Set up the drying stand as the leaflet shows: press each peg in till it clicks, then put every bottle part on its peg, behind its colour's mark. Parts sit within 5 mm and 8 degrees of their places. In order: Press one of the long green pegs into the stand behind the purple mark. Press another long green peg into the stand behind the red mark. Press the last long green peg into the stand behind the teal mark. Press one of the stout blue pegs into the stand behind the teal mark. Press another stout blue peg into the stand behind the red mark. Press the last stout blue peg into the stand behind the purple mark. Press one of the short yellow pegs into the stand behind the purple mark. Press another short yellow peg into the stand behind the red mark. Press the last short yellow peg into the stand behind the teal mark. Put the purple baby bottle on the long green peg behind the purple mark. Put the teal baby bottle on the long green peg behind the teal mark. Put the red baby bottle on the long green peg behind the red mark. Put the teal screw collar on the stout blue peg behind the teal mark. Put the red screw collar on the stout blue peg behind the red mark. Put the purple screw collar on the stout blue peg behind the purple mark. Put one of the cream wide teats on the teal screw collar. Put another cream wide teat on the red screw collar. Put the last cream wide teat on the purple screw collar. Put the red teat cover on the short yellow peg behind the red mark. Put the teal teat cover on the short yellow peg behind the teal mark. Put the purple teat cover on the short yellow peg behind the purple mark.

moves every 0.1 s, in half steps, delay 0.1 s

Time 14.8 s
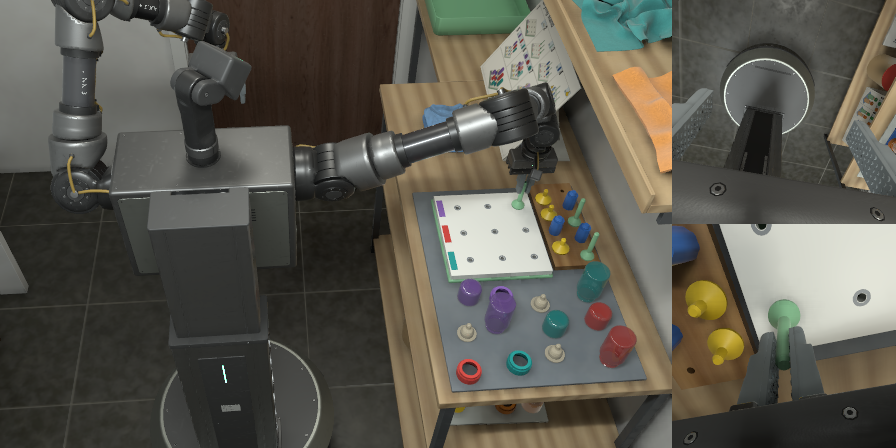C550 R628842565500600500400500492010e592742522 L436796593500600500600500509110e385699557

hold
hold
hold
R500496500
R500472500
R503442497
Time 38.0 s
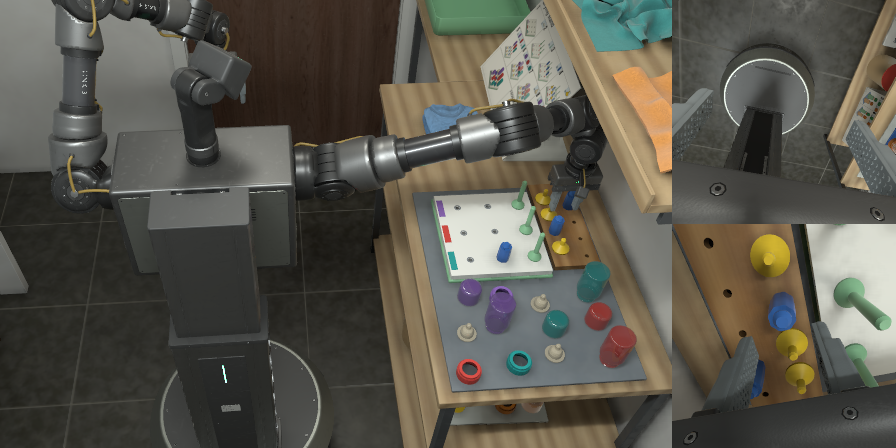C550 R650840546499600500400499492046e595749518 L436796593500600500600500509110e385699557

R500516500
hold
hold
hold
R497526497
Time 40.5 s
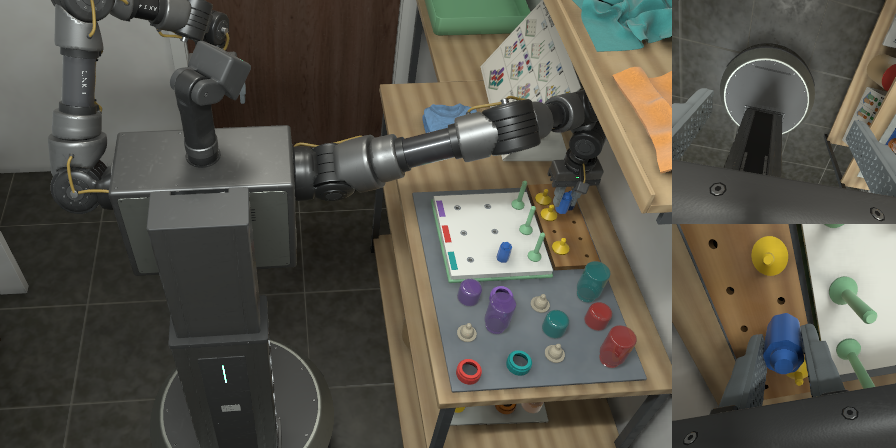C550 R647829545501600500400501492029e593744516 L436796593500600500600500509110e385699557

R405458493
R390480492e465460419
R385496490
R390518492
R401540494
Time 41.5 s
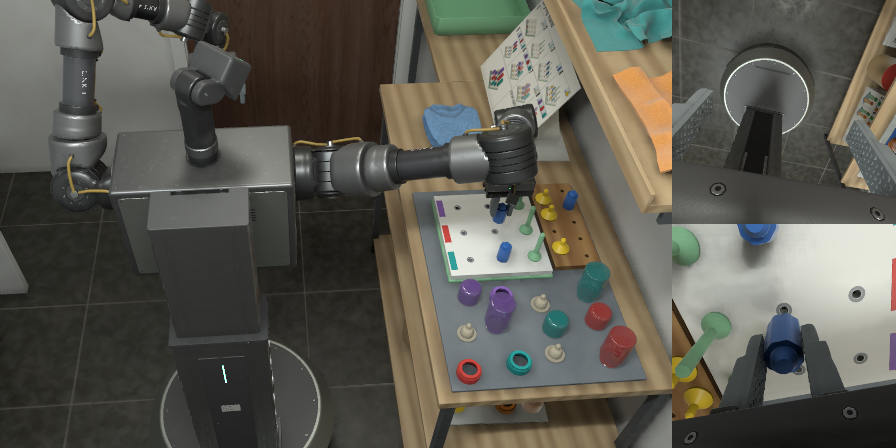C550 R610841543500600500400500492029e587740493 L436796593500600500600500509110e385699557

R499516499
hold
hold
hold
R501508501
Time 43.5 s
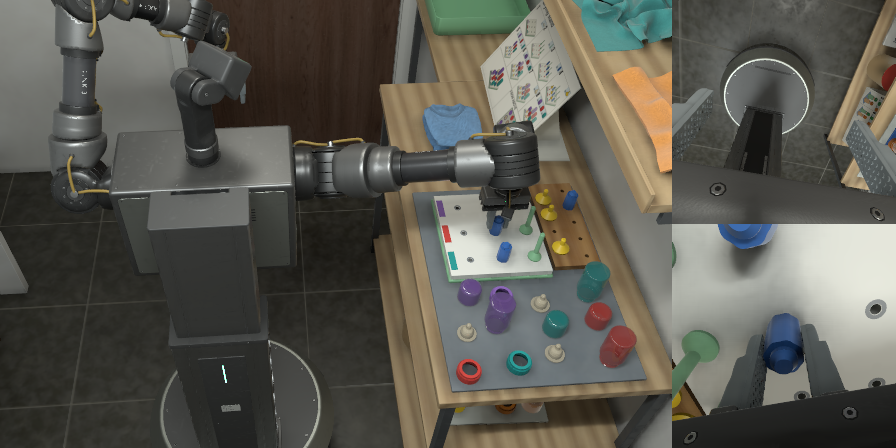C550 R610850543501600500400501492032e590746495 L436796593500600500600500509110e385699557

hold
R499494499
R501472499
R501444499
R504420501
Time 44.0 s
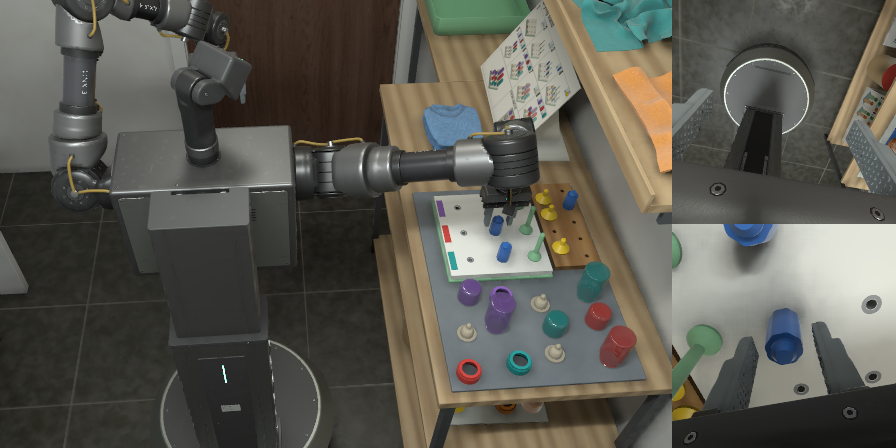C550 R610845543501600500400501492046e589742494 L436796593500600500600500509110e385699557

R511412506
R534430517
R559454528
R582486537
R593506542
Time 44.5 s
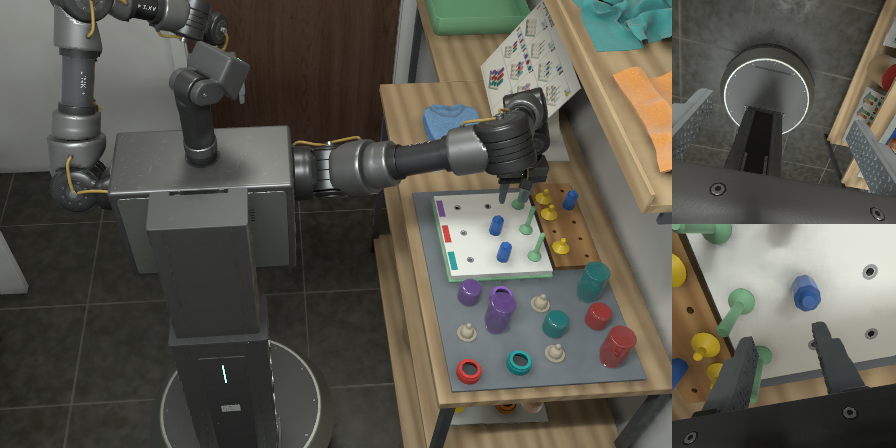C550 R618829547501600500400501492046e586736497 L436796593500600500600500509110e385699557

R595518544
R595518544500500500500
R595520544
R593520542
R578520535
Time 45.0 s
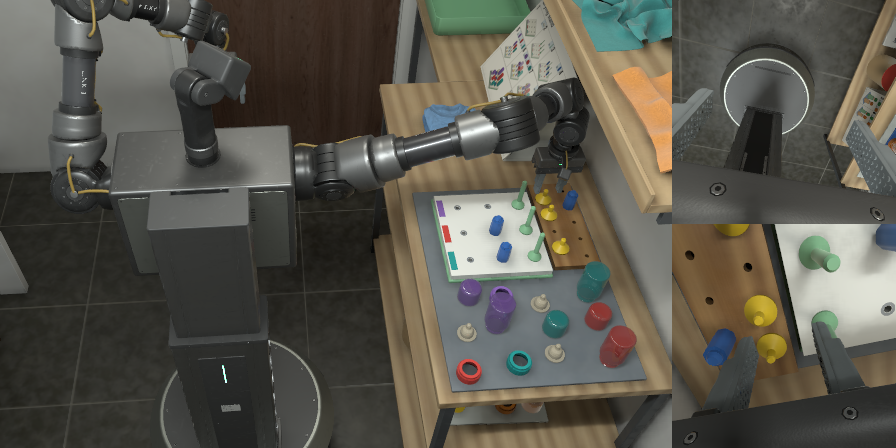C550 R642833558499600500400499492046e593745519 L436796593500600500600500509110e385699557

R562516528
R554512523
R551516520
R547530521e499548555
R538536518
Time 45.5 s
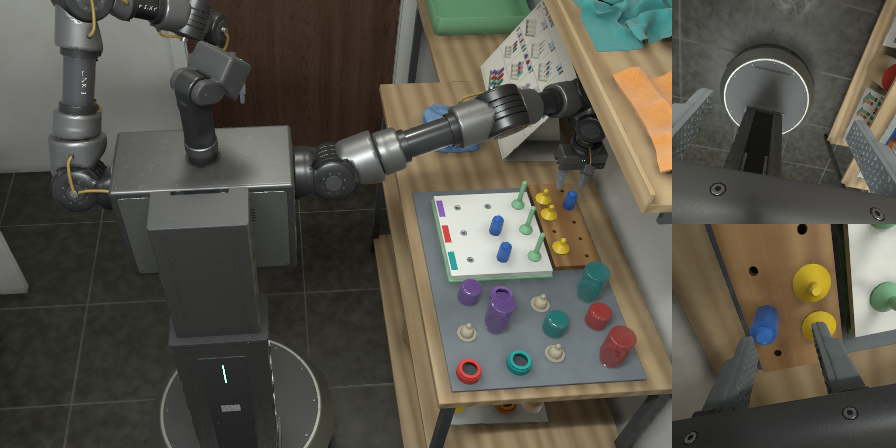C550 R659839566500600500400500492046e594759545 L436796593500600500600500509110e385699557

R523524508
hold
hold
hold
hold
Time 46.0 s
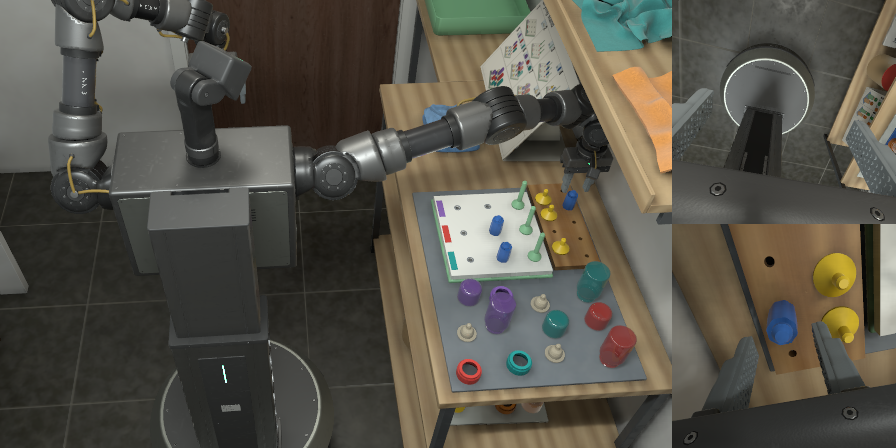C550 R662842567500600500400500492046e594763547 L436796593500600500600500509110e385699557

hold
R503526503
R503548503
R503556500
R503546500
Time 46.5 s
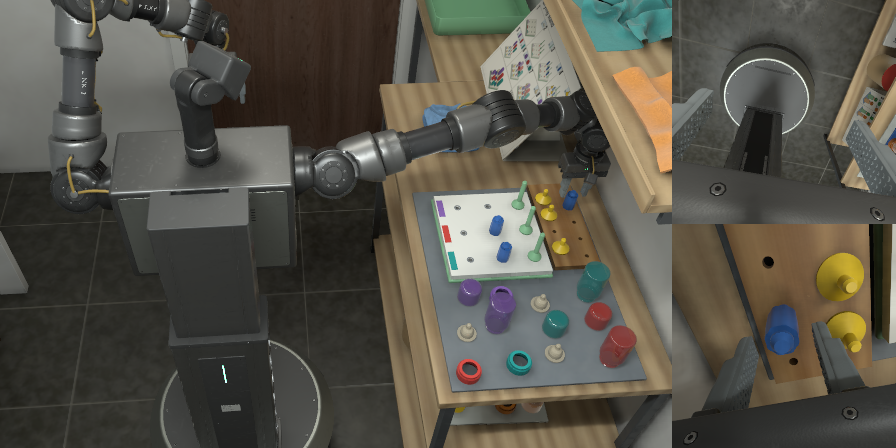C550 R662848567500600500400500492046e595766547 L436796593500600500600500509110e385699557

R500528500
hold
hold
hold
hold
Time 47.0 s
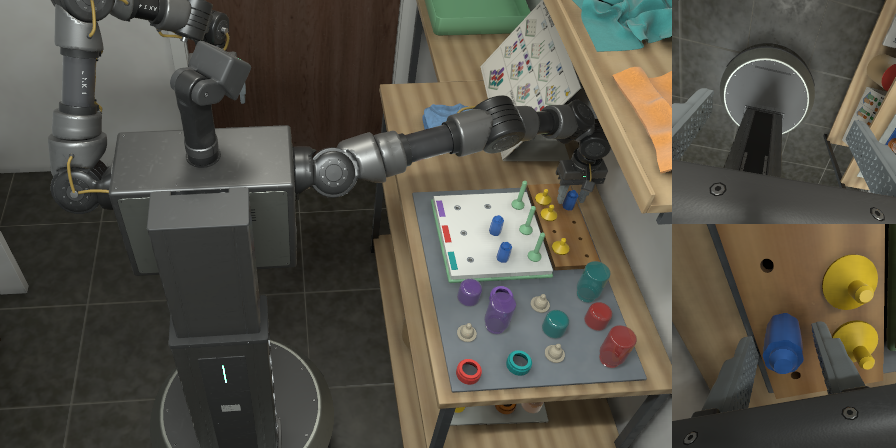C550 R662853567500600500400500492046e595770547 L436796593500600500600500509110e385699557

R500500500500500500460
R500500500500500500460
R500498500500500500460
R499498499500500500467
hold
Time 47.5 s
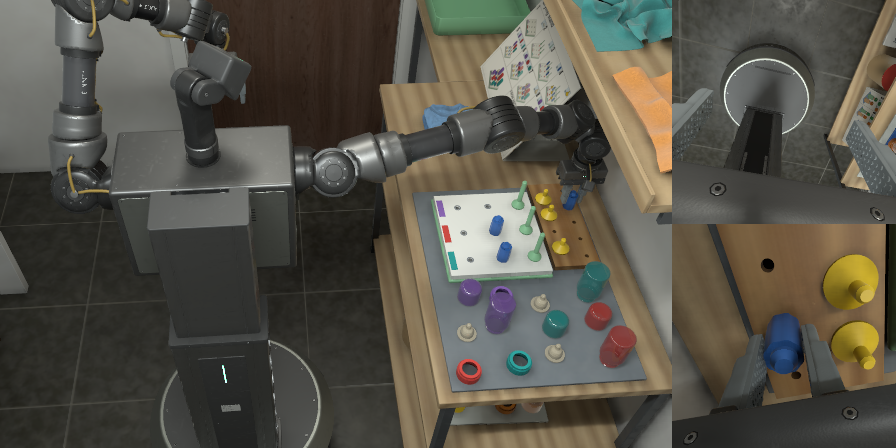C550 R662853567500600500400500492029e595770547 L436796593500600500600500509110e385699557

hold
R500486500
R500460500
R499432501
R492410500
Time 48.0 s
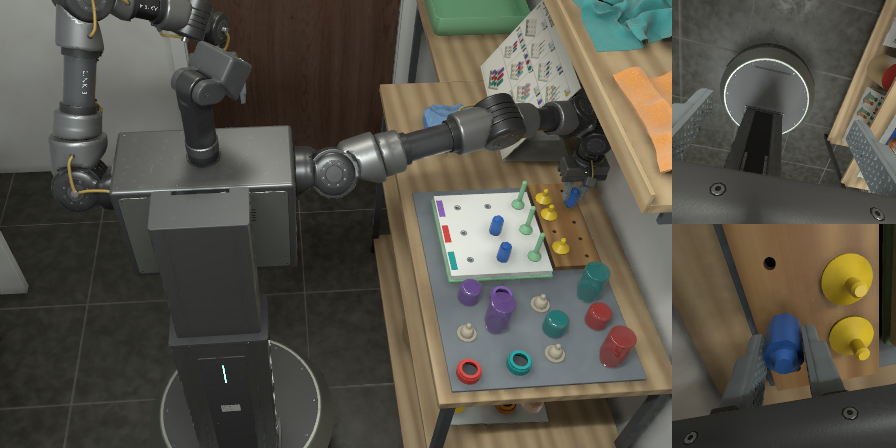C550 R662846567500600500400500492029e595766547 L436796593500600500600500509110e385699557

R479408499
R455416497
R435434494
R424450494
R419464493
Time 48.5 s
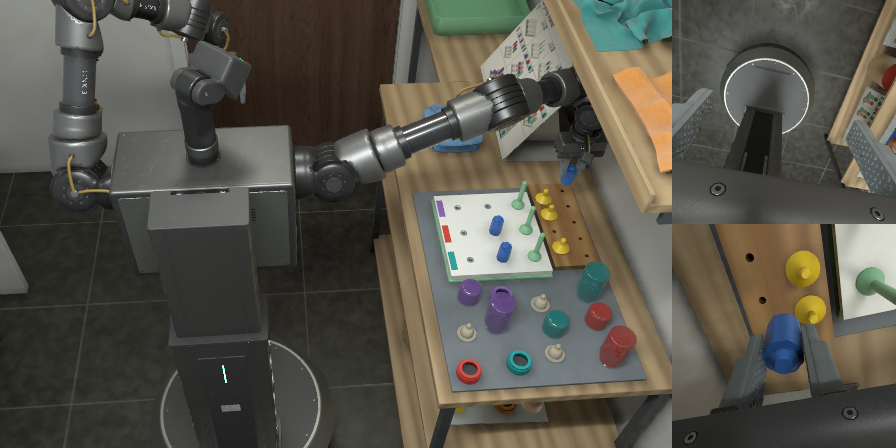C550 R653828567501600501400501492029e592750542 L436796593500600500600500509110e385699557

R411470493
R402472493
R395472494e480452421
R391472493e473450434
R391480493e477464441
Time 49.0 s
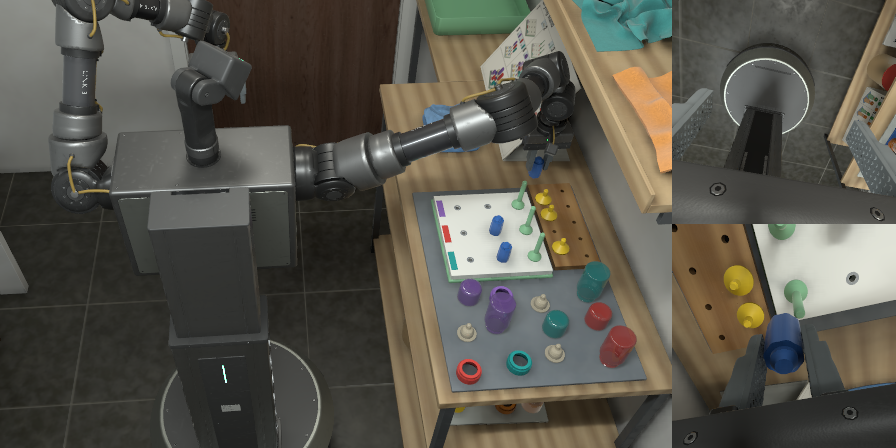C550 R629820565501600500400501492029e590737520 L436796593500600500600500509110e385699557

R395494494e487484448
R418524497e500506463
R442554499
R469584500
R487598501
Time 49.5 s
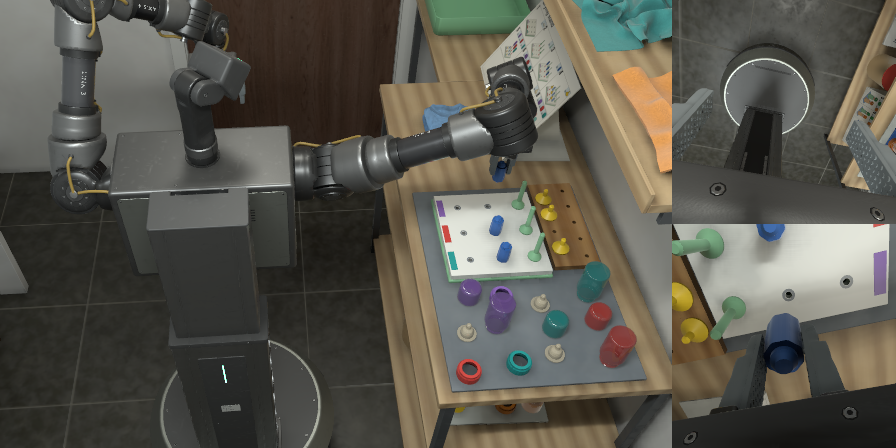C550 R609826564500600500400500492029e588735509 L436796593500600500600500509110e385699557

R497594503
R499580501
R500550500
hold
hold
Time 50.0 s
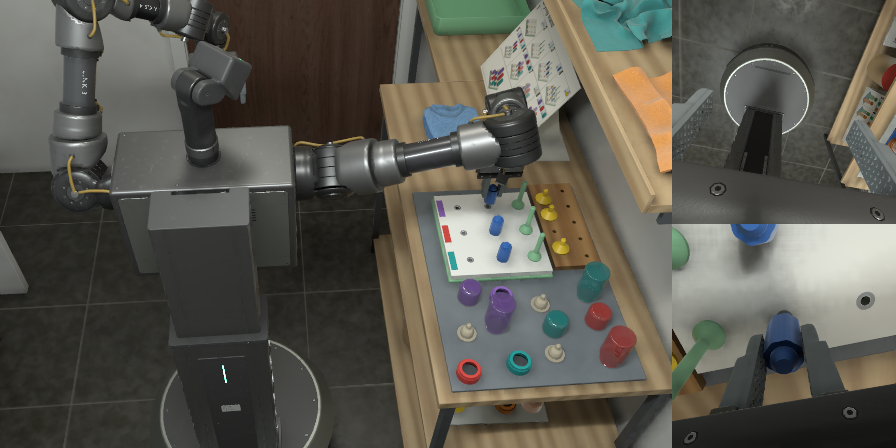C550 R608845564500600500400500492029e593746511 L436796593500600500600500509110e385699557

hold
hold
R500510500
R500520500
R500524500
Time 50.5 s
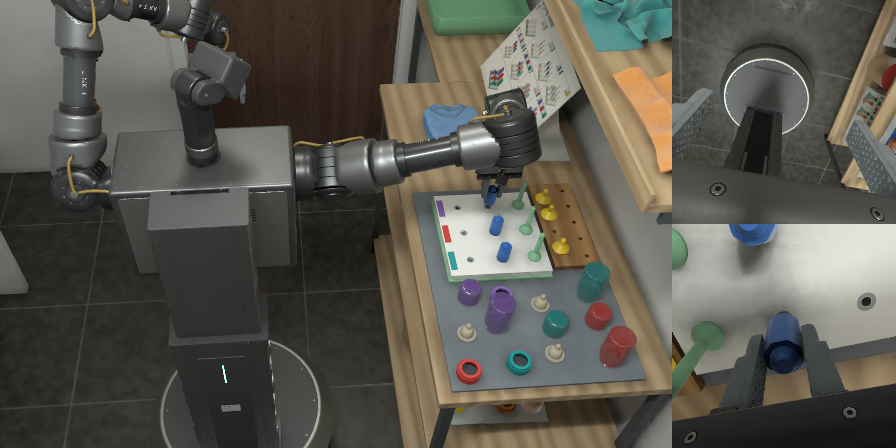C550 R608847564500600500400500492029e594747512 L436796593500600500600500509110e385699557

R500522500
R500522500
R500526500
R500524500
hold
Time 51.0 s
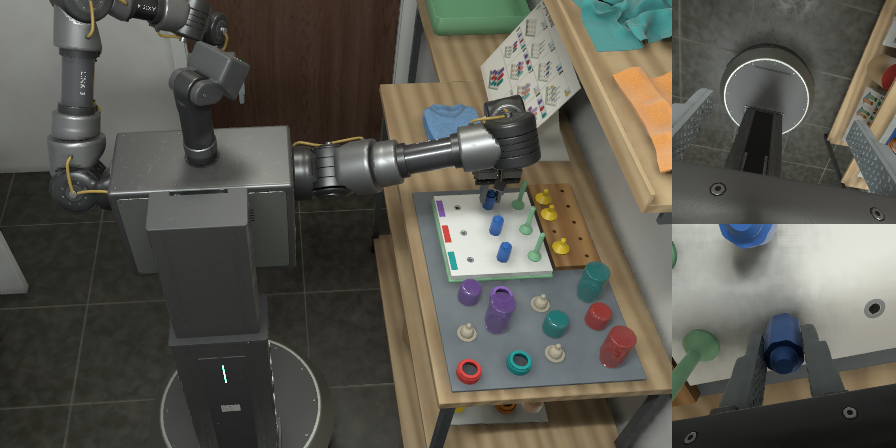C550 R608851564501600500400501492029e595749513 L435796593500600500600500509110e385699557

R500506500
R500498500
R500496500
hold
hold
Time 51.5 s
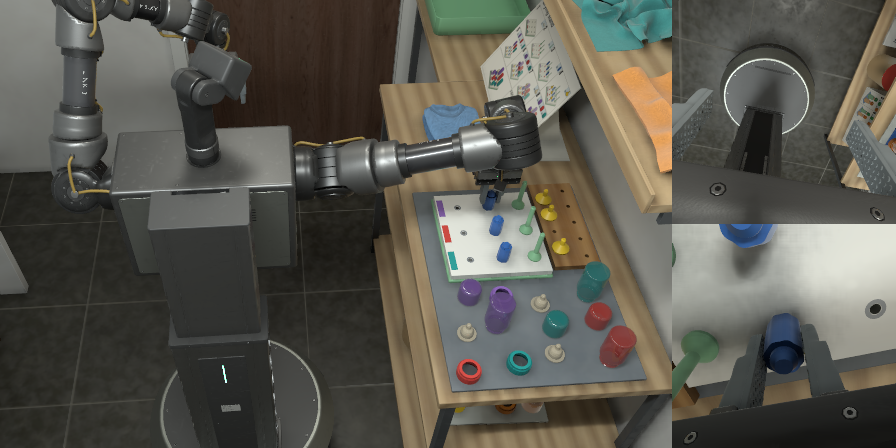C550 R608851564500600500400500492029e595749512 L436796593500600500600500509110e385699557

R500496500501500499517
hold
hold
hold
R499494501
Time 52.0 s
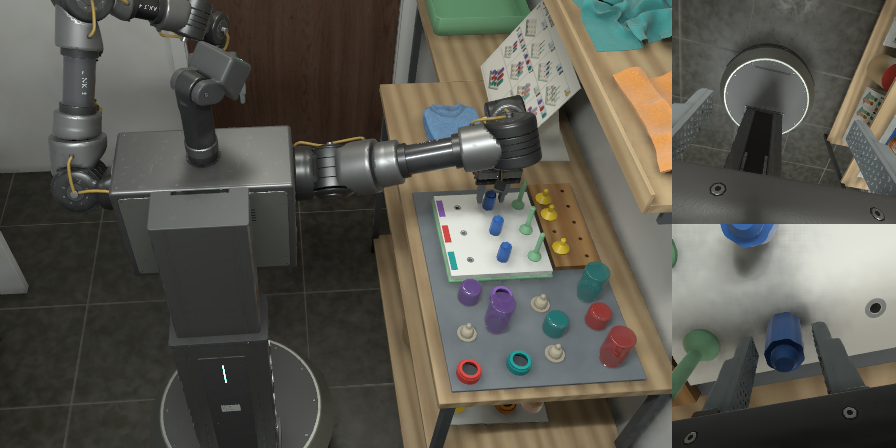C550 R608850564500600501400500492046e594749512 L436796593500600500600500509110e385699557

R499470501
R500442500
R510418501500498500500
R524414504499496501500
R554430511499490501500
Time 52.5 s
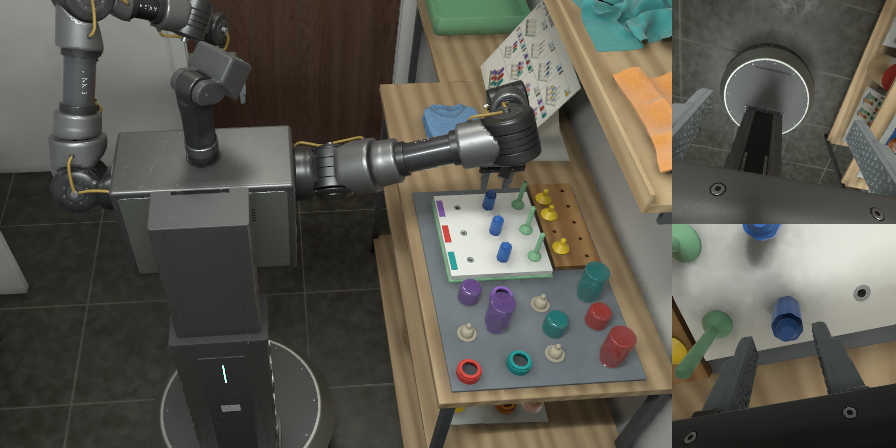C550 R610837564501600501400501491046e592743510 L436796593500600500600500509110e385699557

R579454520500486500500
R599478525500482500500
R603494527500480500500
R606508527500480500500
R602520525500480497500
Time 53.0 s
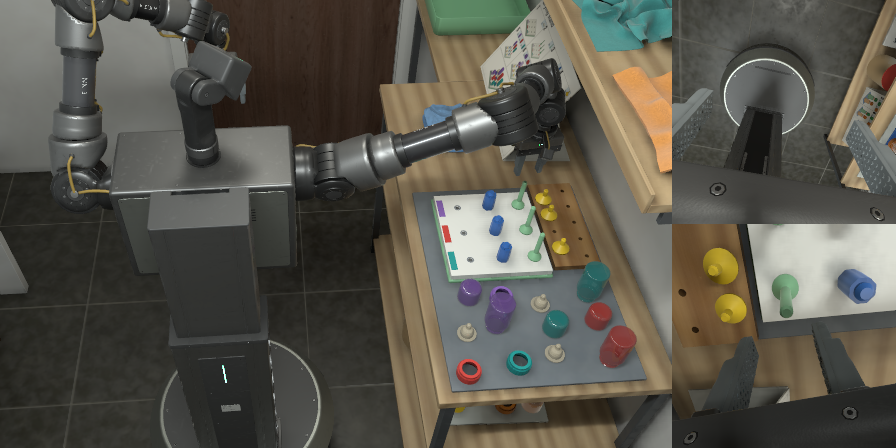C550 R634829571499600500403499476046e592742527 L436796593500600500600500509110e385699557

R585542520500484497500
R562564514500488497500
R535578507
R514576503
R503548500
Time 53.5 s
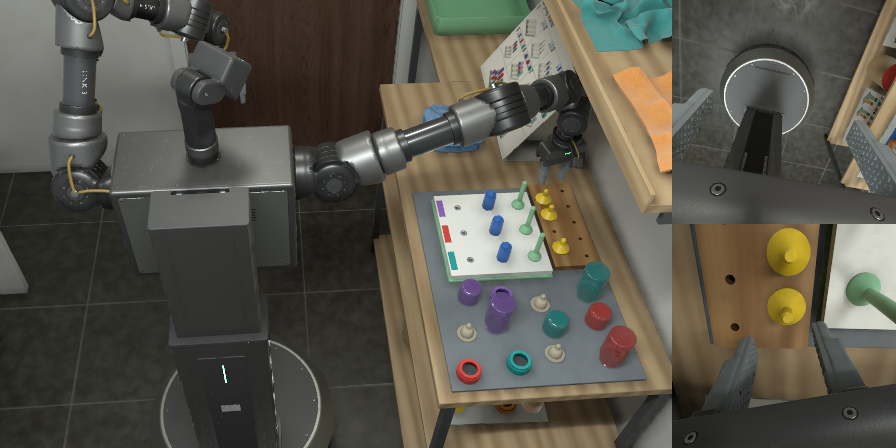C550 R648843574500600500406500467046e594754541 L436796593500600500600500509110e385699556

R499518499
hold
hold
R500500500
hold
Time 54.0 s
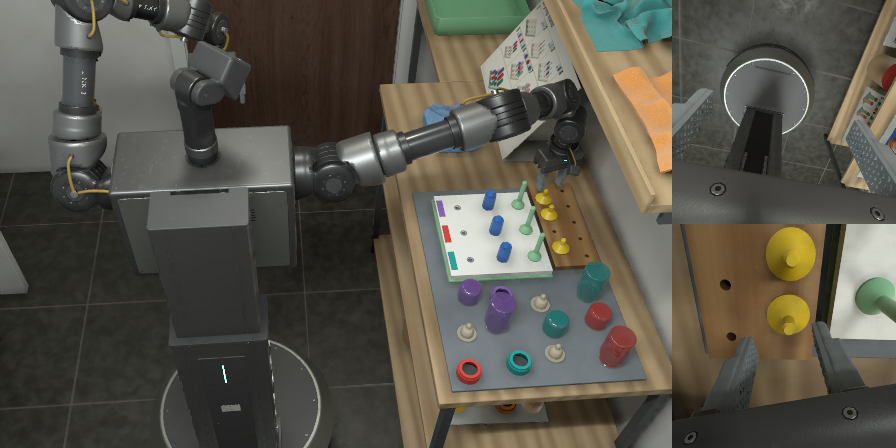C550 R648847574500600500406500467046e595758540 L436796593500600500600500509110e385699557

hold
R494516497500500500484
R490530493
R493538493
R500530497
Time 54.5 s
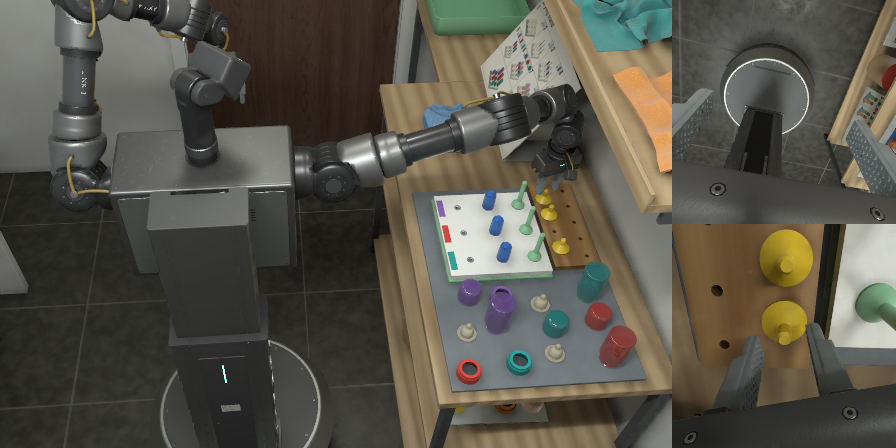C550 R647851573500600500406500467030e596759539 L436796593500600500600500509110e385699557

R500518500
R500504500
hold
hold
hold
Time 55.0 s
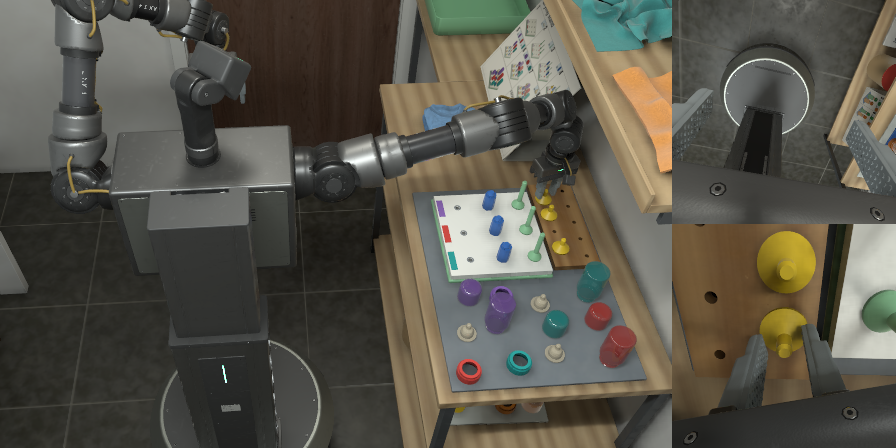C550 R647854573500600500406500467030e596762539 L436796593500600500600500509110e385699557

R500500500500500500470
hold
hold
hold
hold
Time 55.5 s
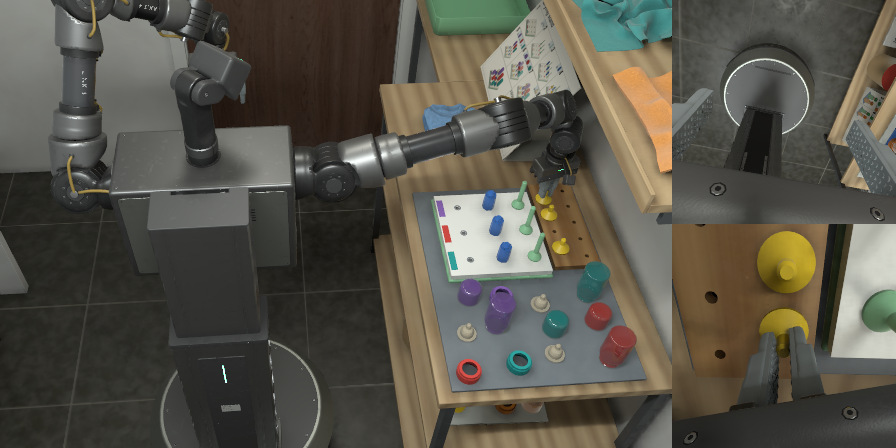C550 R647854573500600500406500467010e596762539 L436796593500600500600500509110e385699557

hold
R500486500
R500460500
R500430500
R497406500
R496394499
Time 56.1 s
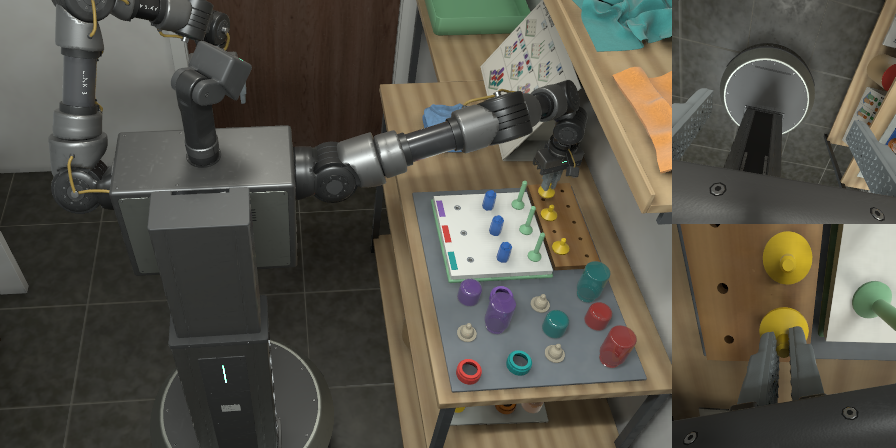C550 R647842573500600500406501467010e595754538 L436796593500600500600500509110e385699557

R496390499
R483404497
R459426493
R431458487
R408488482
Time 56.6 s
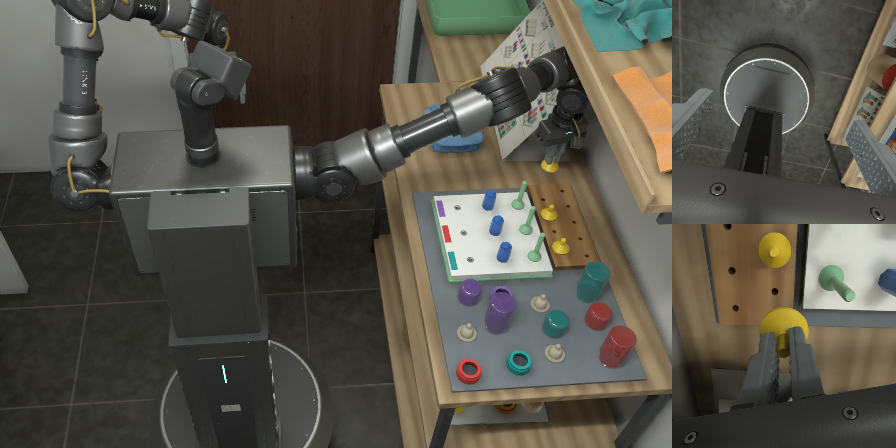C550 R641821572501600500406501467010e590741536 L436796593500600500600500509110e385699557

R398512480
R393524480
R394528482e499500434
R394528482
R393530480
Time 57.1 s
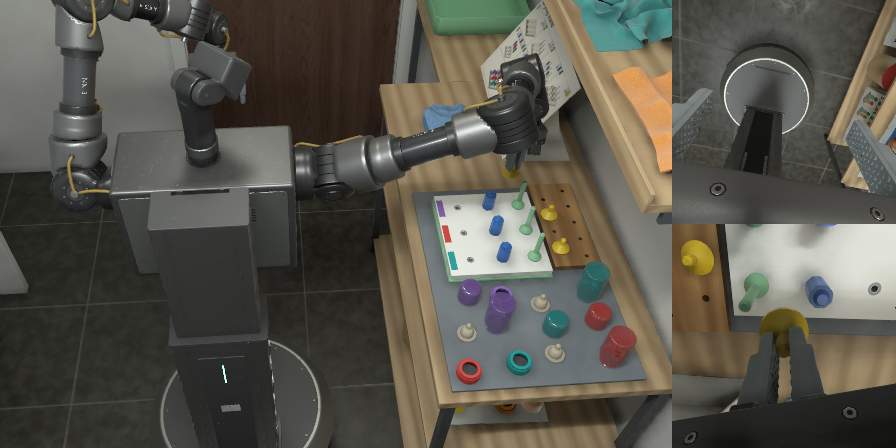C550 R616825567501600500406501467010e590738514 L436796593500600500600500509110e385699557

R393534483
R401544483
R412560486
R435572492
R463576494
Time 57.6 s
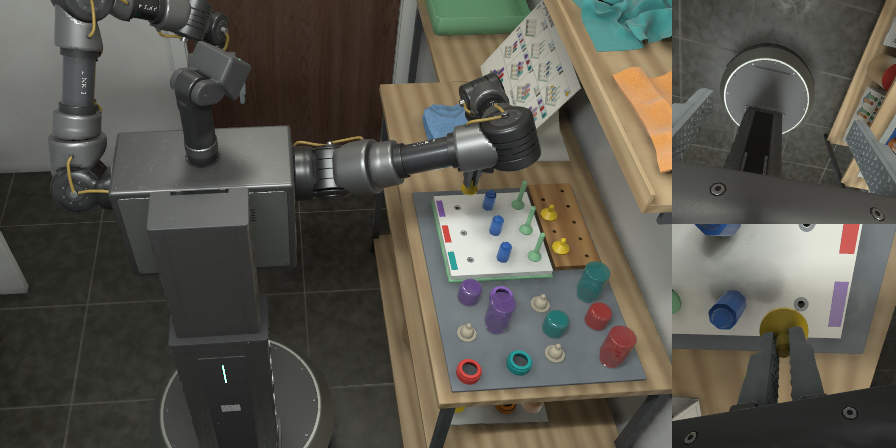C550 R590838563501600500406501467010e592744507 L436796593500600500600500509110e385699557

R486558497
R494530500
hold
hold
hold
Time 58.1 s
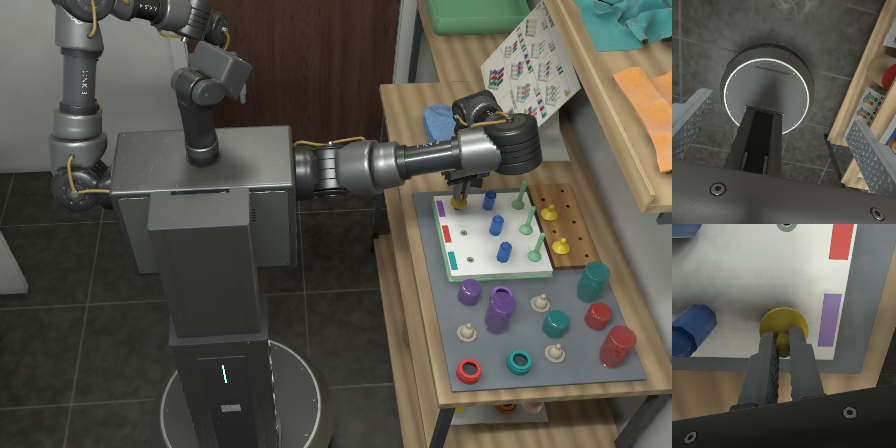C550 R588846562500600500406500467010e594747509 L436796593500600500600500509110e385699557

R500508500
R501518501
R501524501
R500522500
R500524500
